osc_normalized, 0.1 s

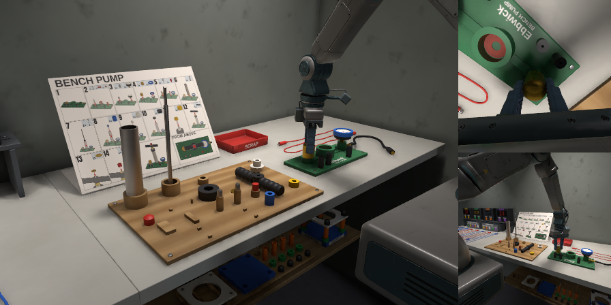R 596 -157 49, 0 0 -100, -77 64 0, 33. Base. Camera -61 591 386, 77 -54 -34, -58 -81 0

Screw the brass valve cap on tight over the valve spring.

[-0.005, -0.003, -0.001, 0.000, 0.000, -0.344, 0.60, 0.000, 0.000, 0.000]
